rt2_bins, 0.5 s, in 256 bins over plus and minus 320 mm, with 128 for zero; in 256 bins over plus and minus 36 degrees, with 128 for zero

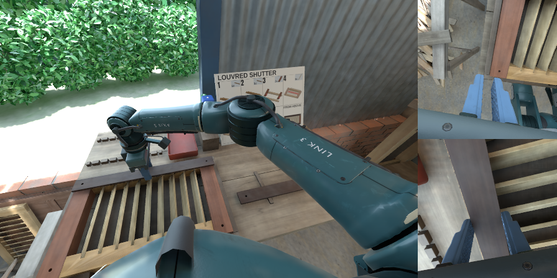R 446 147 56, -1 -1 -100, -100 -8 1, 39. L 259 386 205, 0 -1 -100, 0 -100 1, 13. Base. Head -9 43. Camera 111 -11 491, 72 -11 -68, -15 -99 0

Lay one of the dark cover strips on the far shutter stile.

0 128 130 128 127 129 128 186 128 128 128 128 128 128 225 128 128 128 128 128
